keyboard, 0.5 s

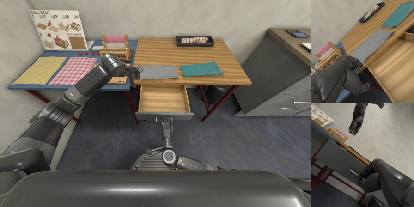R 47 631 261, -3 70 72, -2 -72 70, 1, tips 15 38 124, 19 55 126, 3 53 125, -13 55 121, -28 54 110. L -118 461 450, 7 100 -2, -20 0 -98, 45, tips 15 -17 124, 21 -77 125, 4 -76 125, -13 -77 121, -28 -79 109. Base. Head 0 54. Camera 1358, 0 84 54, 100 0 0

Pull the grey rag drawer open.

R> d1 r4 z10 thumb 0 -14 2 index -1 14 2 middle 0 9 1 ring 0 9 1 little 0 10 1
